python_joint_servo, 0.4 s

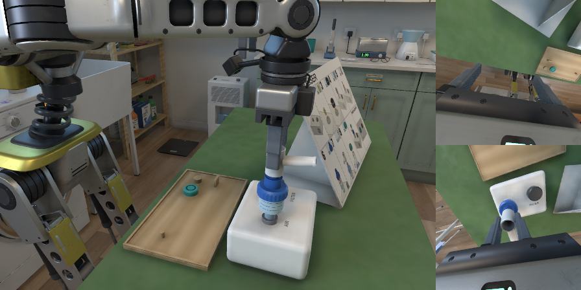R joints 100 17 -102 51 -77 89 36, 591 -158 1025, 0 -1 -100, 7 100 -1, 28. L joints 129 51 -117 97 -66 92 -139, 441 268 1119, 0 0 -100, 0 -100 0, 110. Torso joints 434. Camera 638 -601 1251, -28 86 -43, 95 31 1
right.servo_j([1.745, 0.305, -1.784, 0.884, -1.347, 1.555, 0.630])
right.gripper.move(0.028)
left.servo_j([2.258, 0.889, -2.043, 1.694, -1.151, 1.608, -2.430])
left.gripper.move(0.110)
torso.move(0.434)

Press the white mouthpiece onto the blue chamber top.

right.servo_j([1.721, 0.304, -1.789, 0.881, -1.353, 1.534, 0.626])
right.gripper.move(0.017)
left.servo_j([2.255, 0.884, -2.043, 1.687, -1.150, 1.608, -2.433])
